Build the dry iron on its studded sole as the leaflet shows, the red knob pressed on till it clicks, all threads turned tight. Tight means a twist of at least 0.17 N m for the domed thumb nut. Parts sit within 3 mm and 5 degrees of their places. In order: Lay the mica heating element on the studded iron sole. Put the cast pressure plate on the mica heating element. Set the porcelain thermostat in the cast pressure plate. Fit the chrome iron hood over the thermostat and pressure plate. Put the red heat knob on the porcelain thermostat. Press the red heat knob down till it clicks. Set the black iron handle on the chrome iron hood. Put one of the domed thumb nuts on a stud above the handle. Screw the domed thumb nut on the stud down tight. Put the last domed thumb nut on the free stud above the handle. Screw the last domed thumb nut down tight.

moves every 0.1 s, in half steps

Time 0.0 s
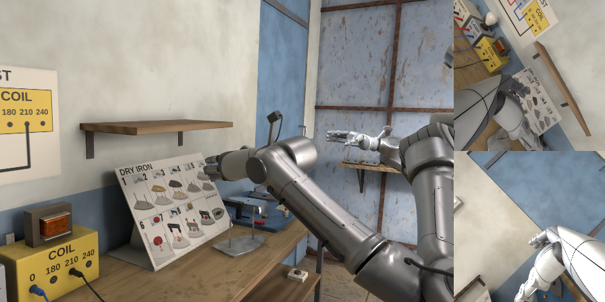C507 R625531627407505463462480590104t509490633i525612635m507613635r489613631e739580579 L505530465498508600595470505104t509510633i525388635m506387635r489387631e578564358

R503498499 L503498499
R503492499 L503494499
R503480499e497482501 L503480499e497482501
R503464499e498466499 L503462499e497464501
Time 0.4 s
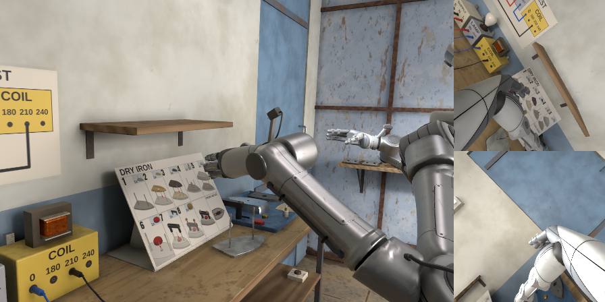C507 R625528627407505463462480590104t509490633i525612635m507613635r489613631e739579580 L505527465498508600595470505104t509510633i525388635m506387635r489387631e577562358

R503450499e499454502 L503450499e496452501
R503446499e500452506 L503448499e494452500
R501450498e499454504 L503452499e496454501
R501456498e500456500 L503454499e498456499
